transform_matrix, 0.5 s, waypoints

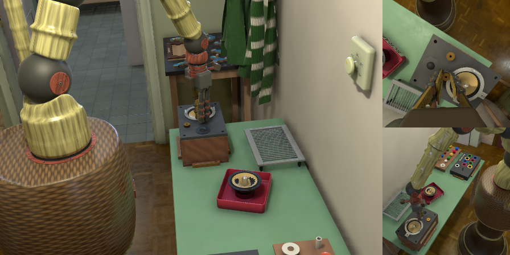R 485 346 155, 0 0 -100, -41 91 0, 21. Base. Camera 187 -1089 956, 15 85 -50, 97 -22 -7
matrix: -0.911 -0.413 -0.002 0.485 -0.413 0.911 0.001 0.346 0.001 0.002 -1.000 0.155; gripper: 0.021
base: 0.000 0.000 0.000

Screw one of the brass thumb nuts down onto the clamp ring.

matrix: -0.823 0.568 -0.002 0.485 0.568 0.823 0.000 0.346 0.002 -0.001 -1.000 0.155; gripper: 0.000
base: 0.000 0.000 0.001
